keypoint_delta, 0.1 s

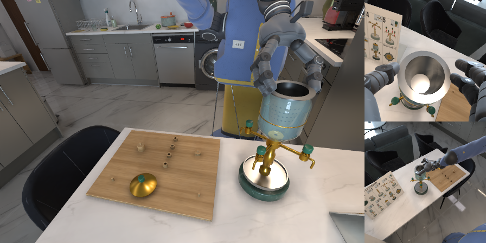R 244 198 391, 3 67 -74, -98 -12 -15, 97, tips 0 -58 176, 15 65 178, -15 58 178. Base. Camera 1343, -4 59 81, 100 7 0

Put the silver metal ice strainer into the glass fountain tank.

R501500500495500499504500501t500499500m500499500 B500500500
